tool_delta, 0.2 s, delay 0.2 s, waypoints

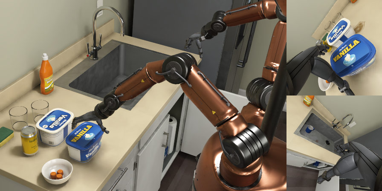R 293 792 1605, 0 100 0, -64 0 77, 81, tips 13 -10 103, 18 89 104, 3 90 105, -11 90 102. L -142 994 1233, 1 100 -1, 96 -1 -29, 81, tips 14 32 90, 18 -110 90, 3 -110 91, -10 -108 90. Camera 1138, 4 55 84, 100 -7 0

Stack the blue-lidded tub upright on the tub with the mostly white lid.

R500500500 L514486499500500510500t497500499i500500500m500500500r500497498
